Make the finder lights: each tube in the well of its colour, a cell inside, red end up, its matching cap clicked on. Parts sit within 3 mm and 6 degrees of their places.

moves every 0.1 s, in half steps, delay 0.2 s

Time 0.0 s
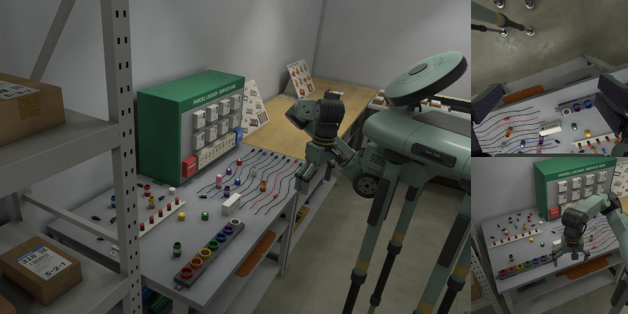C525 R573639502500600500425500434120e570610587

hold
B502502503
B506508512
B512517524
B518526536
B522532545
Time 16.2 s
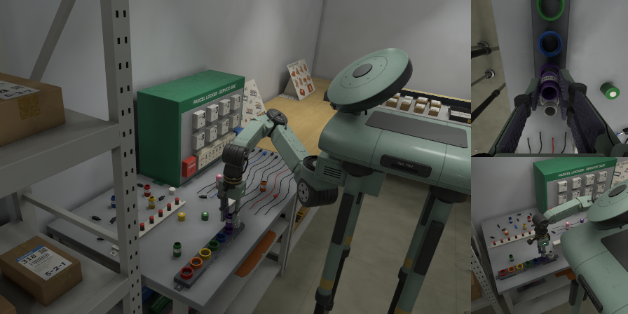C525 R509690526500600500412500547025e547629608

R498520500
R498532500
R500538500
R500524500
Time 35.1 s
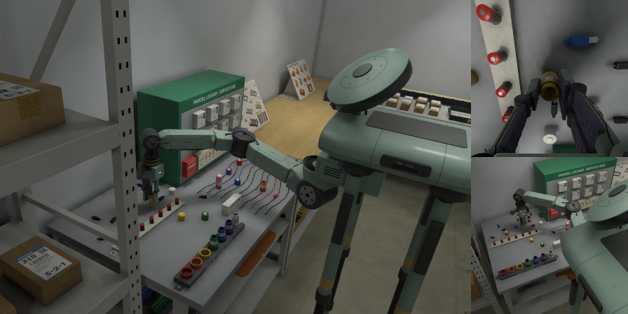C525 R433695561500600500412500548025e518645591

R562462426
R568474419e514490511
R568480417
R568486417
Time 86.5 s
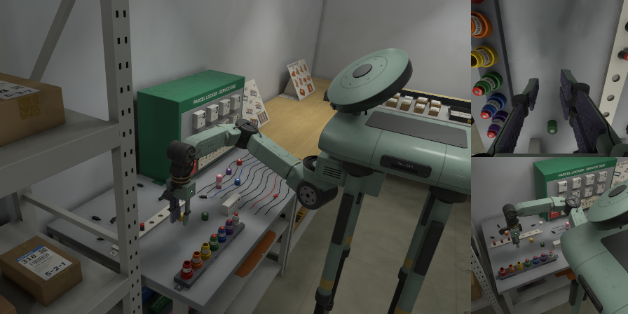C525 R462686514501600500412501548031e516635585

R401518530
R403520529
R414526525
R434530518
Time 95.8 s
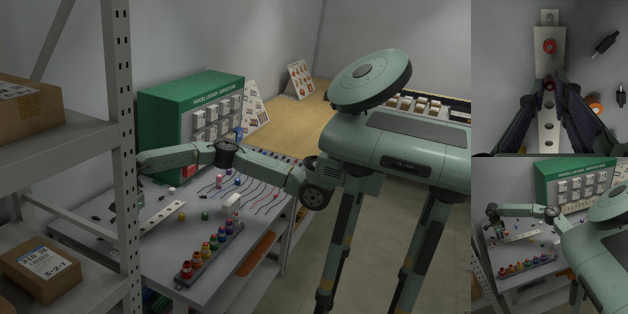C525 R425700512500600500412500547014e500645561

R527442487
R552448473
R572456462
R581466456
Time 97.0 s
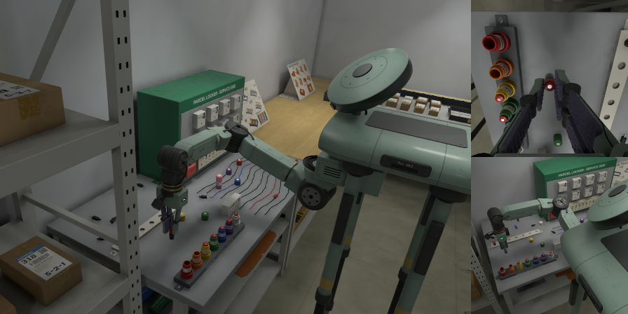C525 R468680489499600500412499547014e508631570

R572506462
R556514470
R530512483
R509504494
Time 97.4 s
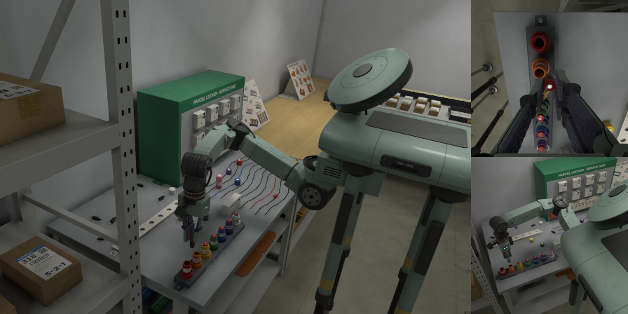C525 R483681481500600500412500547014e508628568

R500500500
hold
hold
hold
R500508500
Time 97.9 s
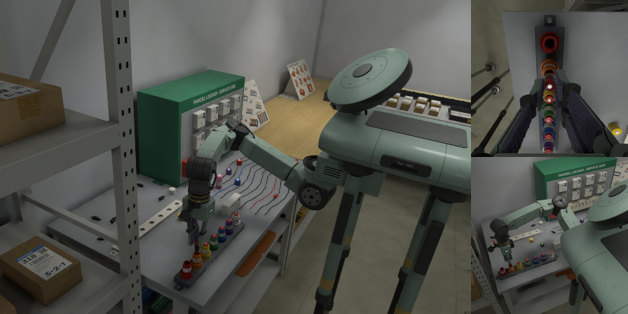C525 R485681480500600500412500547014e507628567

R500516500
R500522500
R500526500
R500534500
R500540500
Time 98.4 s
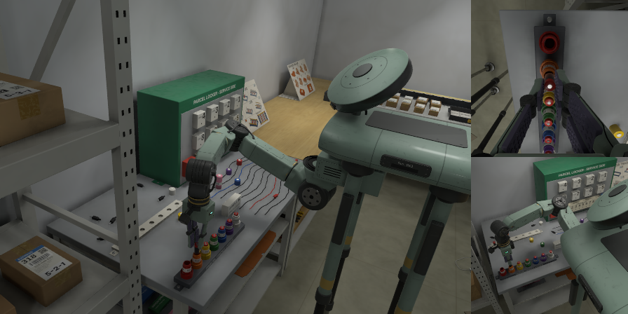C525 R485685480500600500412500547014e507630568

R500528500
hold
hold
R500502500500500500511
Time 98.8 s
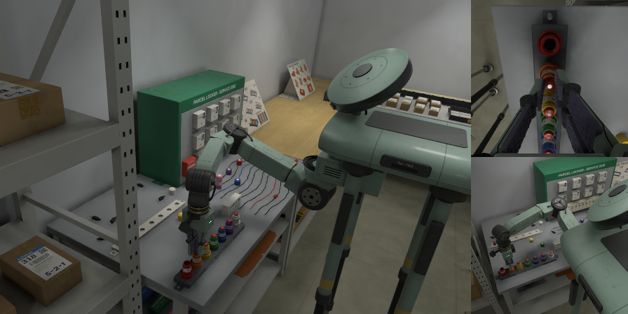C525 R484691480500600500412500547014e506633568

hold
hold
R500502500
R500500500
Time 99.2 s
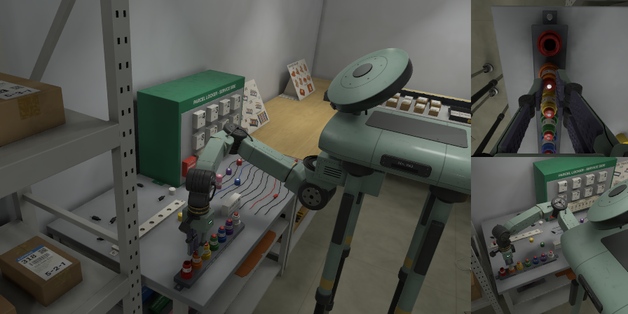C525 R485691480500600500412500547024e506633568

R500488500
R496476501
R468470510
R438474519500500500505
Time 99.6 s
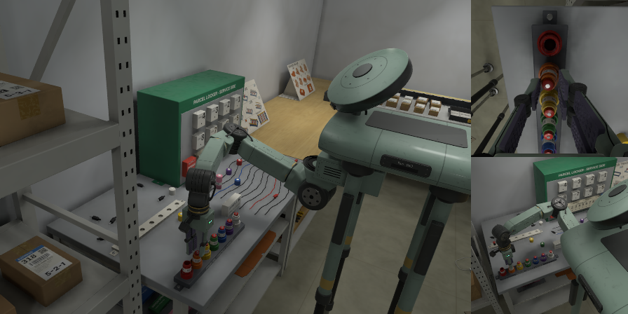C525 R484690480500600500412500547026e506632568

R416484525
R403494527
R401502530
R403506531
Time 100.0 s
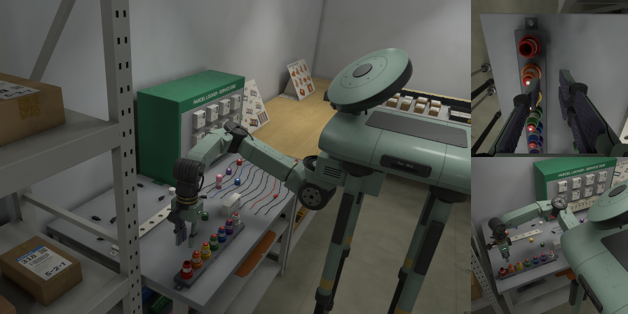C525 R470685484501600500412501547031e506632567

R399508530
R399510530
R403514529
R401516530
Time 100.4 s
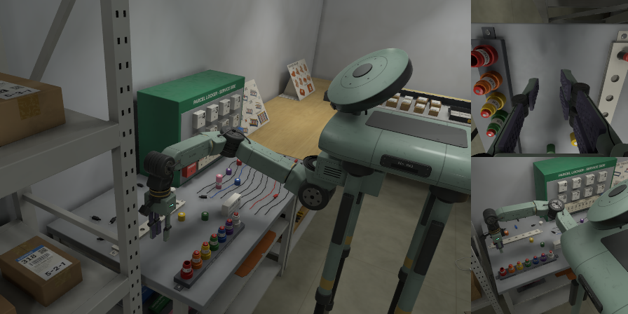C525 R449686491501600500412501547031e502636562

R399520528
R408524526
R423528522
R446528516
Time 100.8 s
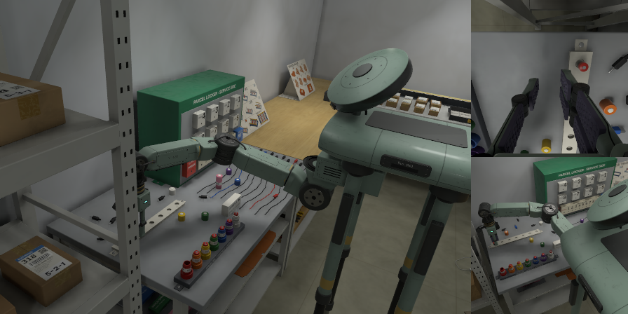C525 R429690497501600500412501547031e498640551

R470518509
hold
hold
hold
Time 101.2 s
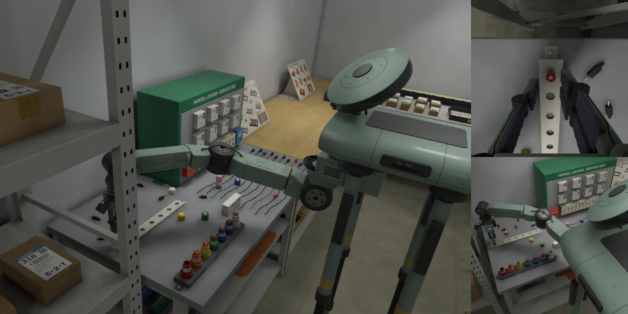C525 R419694501501600500412501547031e496643546

R500516498
R501528496
R500530498
R500522500500502500480
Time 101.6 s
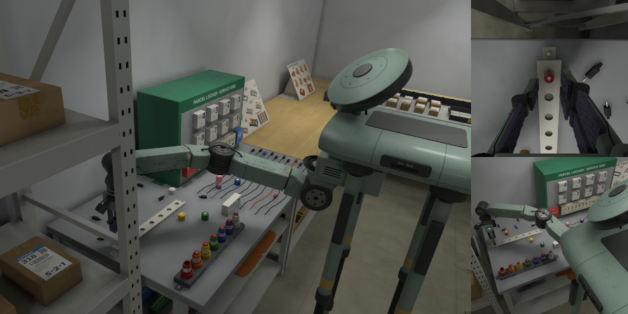C525 R419697500500600500412500547031e496644546

R500514500
hold
hold
hold
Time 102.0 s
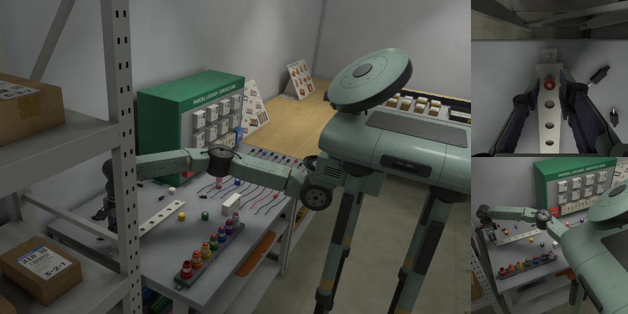C525 R419701500500600500412500548021e496646547

hold
hold
hold
R500478500
R506454499
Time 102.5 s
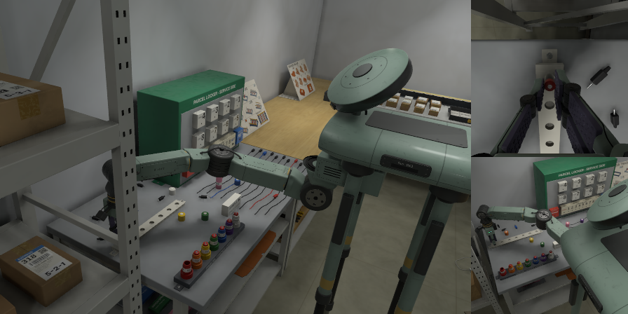C525 R419701500500600500412500548014e496646547

R530442491
R556448484
R578456476
R589464468
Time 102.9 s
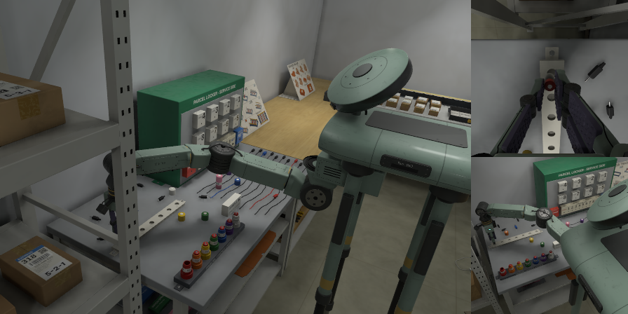C525 R423692499500600500412500547014e498640551

R594472463
R595476461498498498500
R592480456
R594482452
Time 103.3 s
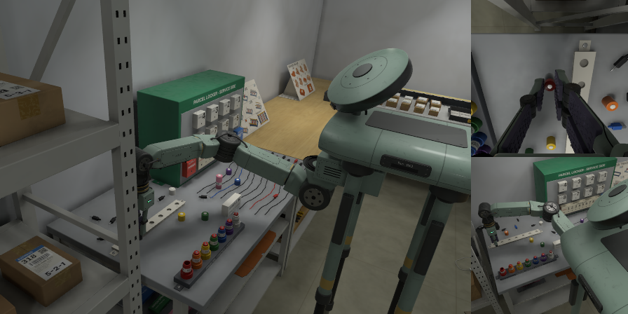C525 R441684492499600500412499547014e502634560

R589484449
R589486445
R586492441
R584496440
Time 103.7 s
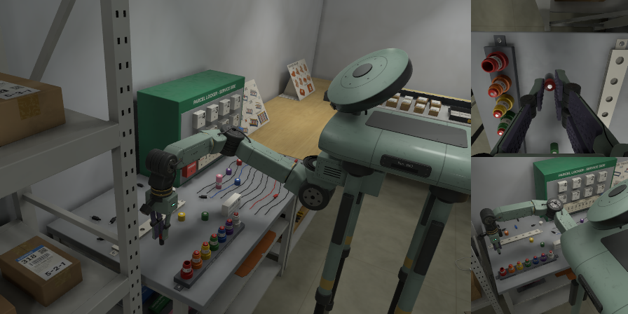C525 R463680480500600500412500547014e504630561

R569506448
R548514462e491506480
R524512480
R509504494
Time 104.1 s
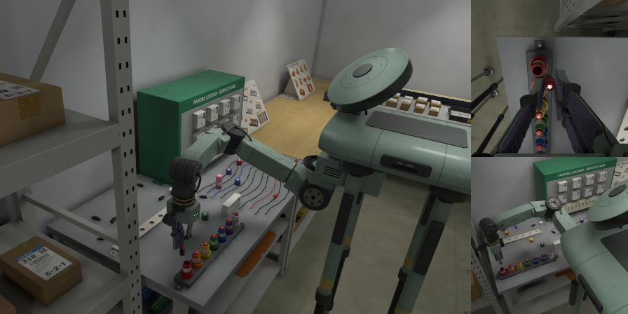C525 R477681470500600500412500547014e503628556

hold
hold
R498508500
R498516500
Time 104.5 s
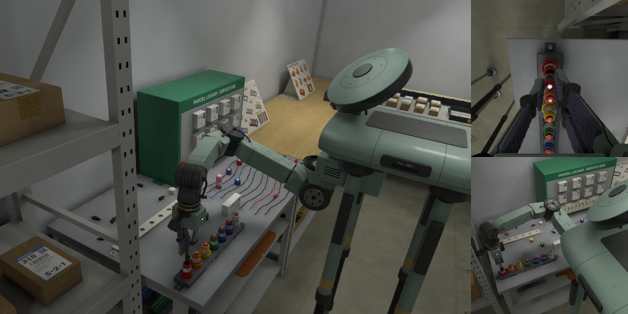C525 R479682469500600500412500547014e503629556

R498522500
R500526500
R500536500
R500540500
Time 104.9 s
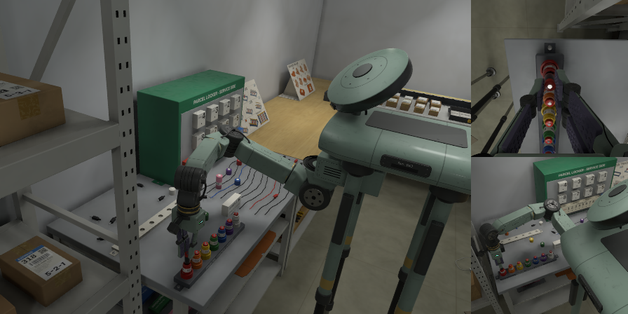C525 R478685469500600500412500547014e502631556

R500528500
hold
hold
R500502500500500500512
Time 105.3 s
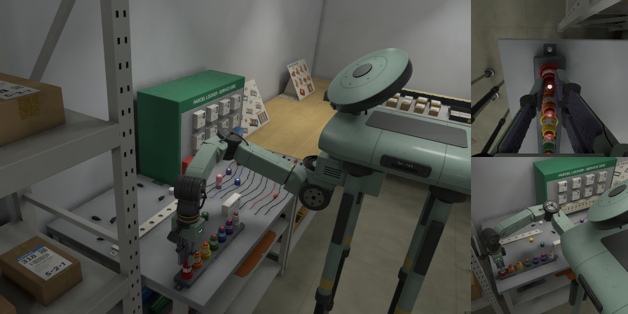C525 R478691469500600500412500547014e501633556

hold
hold
hold
hold
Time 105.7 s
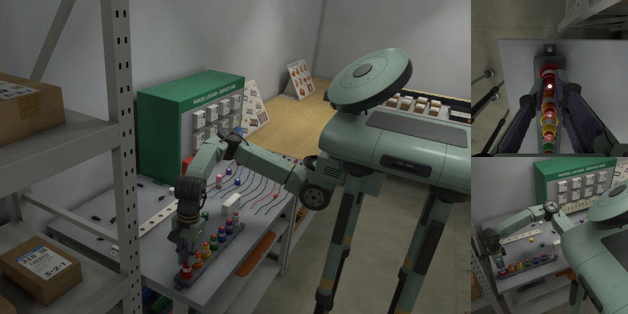C525 R479691469500600500412500547021e501633556

hold
R500496500
R500482500
R494470519
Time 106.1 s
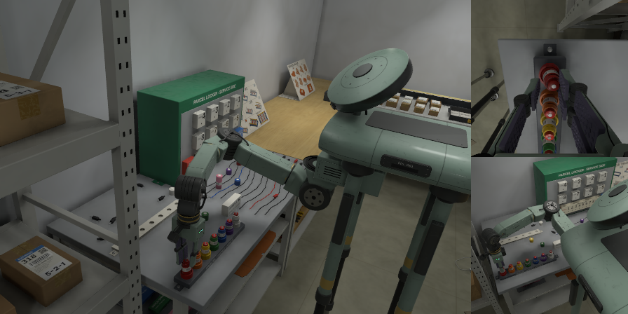C525 R479691469500600500412500547027e501633556

R486468556502500498500
R475476589505500497519
R471486604505500497500
R472494609507500497500
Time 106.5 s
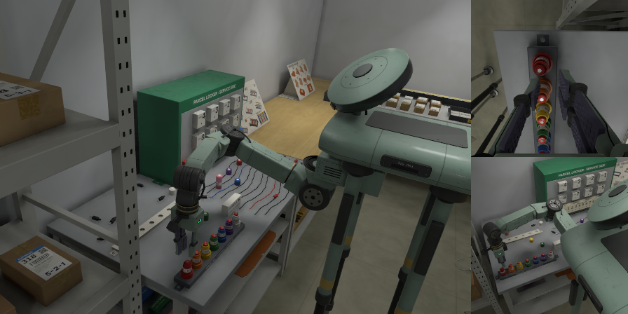C525 R476685479501600501412500547027e505631564

R471498613507500497500
R471502613
R469504612505500497500
R469504610507500497500
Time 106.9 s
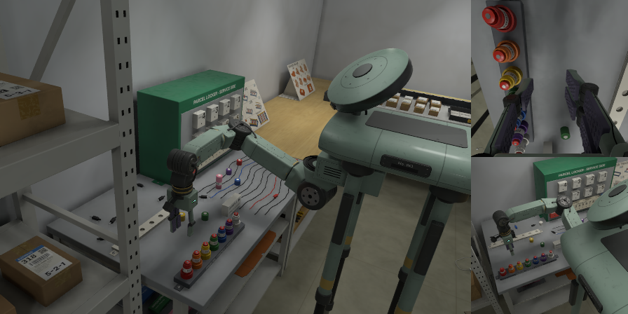C525 R470684503503600504412500547046e512632579

R469504612509500498500
R469506612
R471508613507500497500
R471508611507500497500
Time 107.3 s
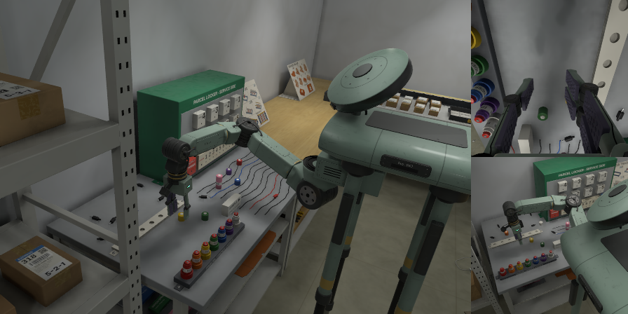C525 R463685527505600508411500547046e520633589

R470508608507500497500
R469510612506500499500
R471512611506500499500
R471514611506500499500
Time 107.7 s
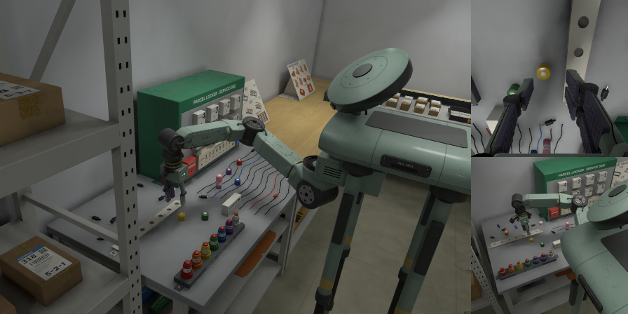C525 R457687550507599512412500547046e526635596

R469514610507500497500
R470518606
R470520606506500499500
R474524599506500499500
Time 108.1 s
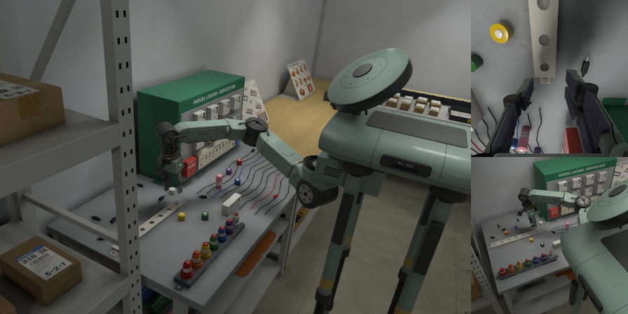C525 R451690574509598515412501547046e529637599

R478530577
R485526548504498501500
R494512521
R498502502502500500500
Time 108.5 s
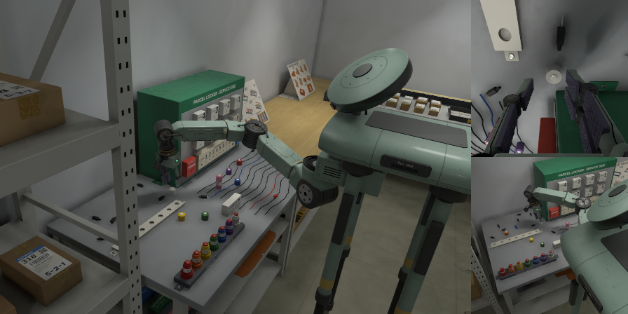C525 R447696591510598518411500547046e529640600

hold
hold
R502518500
R502534500
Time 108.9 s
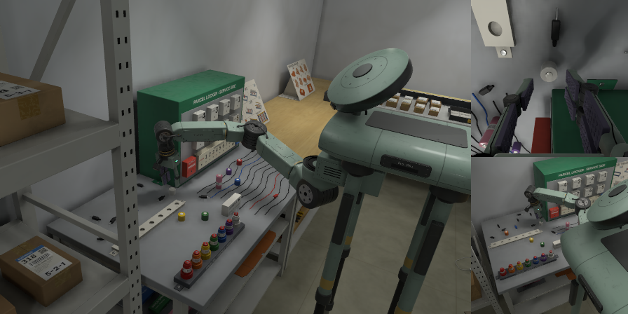C525 R446696592510598518411500547046e529640600

R502540500
R500530498500500500474
R500516500
R500506500
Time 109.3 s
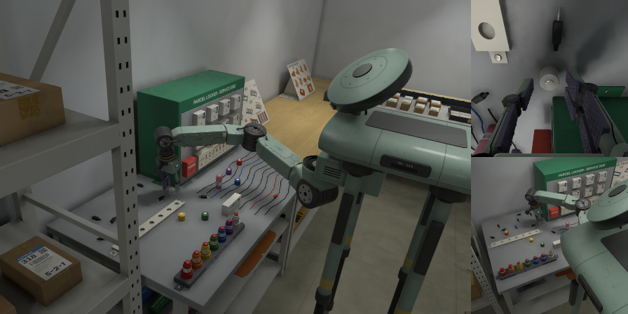C525 R447704592510598519412500547045e529644601

hold
R500502500
hold
hold
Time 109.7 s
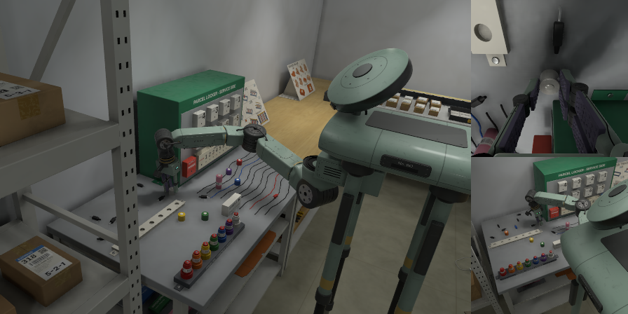C525 R447704592510598519412500547028e529644601

hold
R500500500500500500490
hold
hold
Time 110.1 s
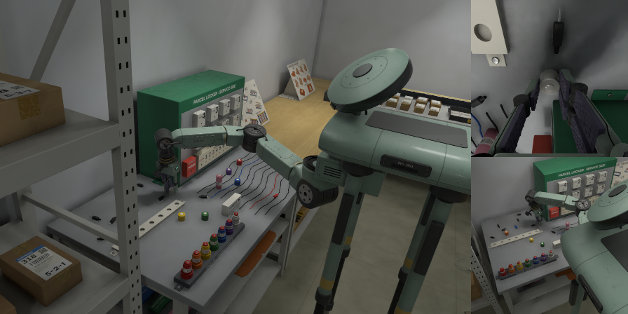C525 R447704592510598519412500547027e529644601

R500482500
R505460497
R524442480e517478507
R548438460e532474516
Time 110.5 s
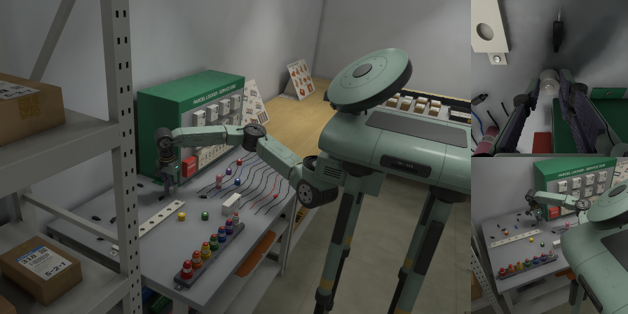C525 R447701591509598519412500547027e529642601

R569446444e543466520
R583456436e545468521
R588466433e543472518
R588472431e540476516
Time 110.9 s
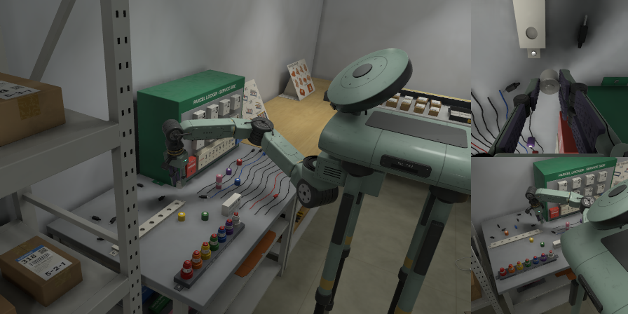C525 R460689581508598519411499546027e538636605

R589476427
R591478427
R591480427
R591484427
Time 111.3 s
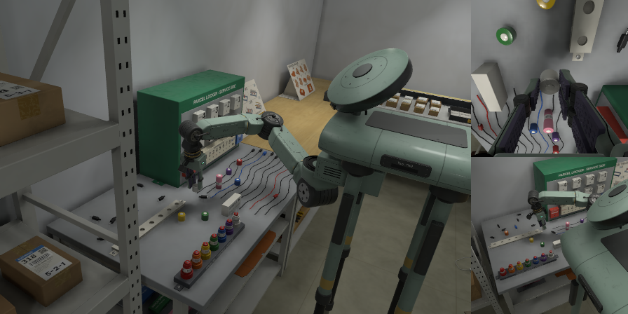C525 R479683566508598519411498546027e546631608

R593486426
R593488426
R593494426496502497500
R588500431
